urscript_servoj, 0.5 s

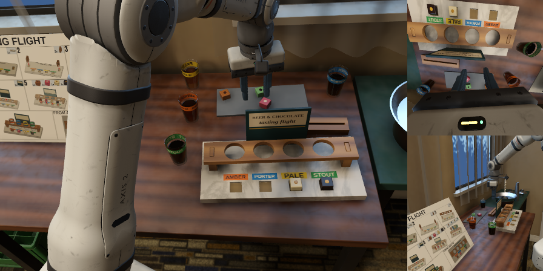R joints 2 27 99 0 55 -37, 596 -18 187, -1 -1 -100, -58 82 0, 39. Torso joints 464. Base. Camera 31 -256 789, 52 37 -77, 47 -88 -10
servoj([0.0318, 0.4677, 1.7213, -0.0073, 0.9583, -0.6406])
rq_move(166)
set_torso([0.464])
set_base([0.000, 0.000, 0.0000])

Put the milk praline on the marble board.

servoj([-0.1207, 0.7253, 1.4653, -0.0028, 0.9592, -0.6224])
